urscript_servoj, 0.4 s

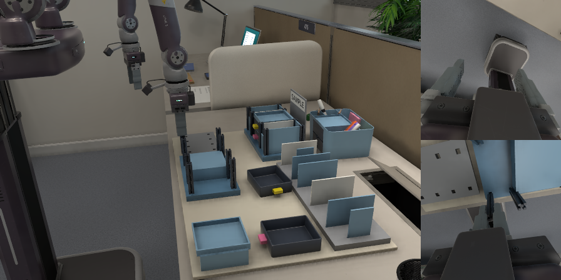R joints -8 47 37 87 0 8 11, 413 -138 117, 1 0 -100, -5 -100 0, 13. L joints 19 28 43 115 -1 -6 -9, 290 269 176, 0 0 -100, 17 -99 0, 94. Torso joints 840. Base. Camera 313 -1225 534, 16 91 -39, 98 -19 -5
servoj([-0.1422, 0.8279, 0.6382, 1.5230, 0.0003, 0.1455, 0.1891]) # right
rq_move(219) # right
servoj([0.3370, 0.4826, 0.7575, 2.0017, -0.0114, -0.0962, -0.1538]) # left
rq_move(0) # left
set_torso([0.840])
set_base([0.000, 0.000, 0.0000])

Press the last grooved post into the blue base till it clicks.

servoj([-0.1442, 0.8438, 0.6386, 1.5109, 0.0015, 0.1415, 0.1900]) # right
rq_move(255) # right
set_base([0.000, 0.000, 0.0001])
